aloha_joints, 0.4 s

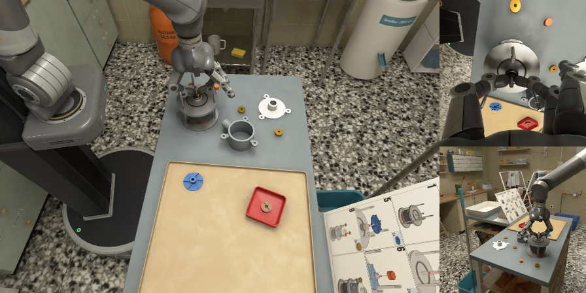R joints 25 5 22 120 -20 64 -26, 475 -32 973, 0 0 -100, 99 11 0, 9, tips 0 -19 159, 30 99 175, 0 13 160, -30 99 175. Torso joints 676. Camera 476 -603 1563, 6 53 -85, 99 -14 -2
[0.439, 0.090, 0.380, 2.102, -0.349, 1.118, -0.449, 0.06, 0.000, -0.019, 0.159, 0.030, 0.099, 0.175, 0.000, 0.013, 0.160, -0.030, 0.099, 0.175, 0.676]

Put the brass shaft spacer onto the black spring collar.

[0.438, 0.091, 0.380, 2.103, -0.349, 1.116, -0.447, 0.05, 0.000, -0.020, 0.159, 0.030, 0.099, 0.175, 0.000, 0.013, 0.160, -0.030, 0.099, 0.175, 0.676]
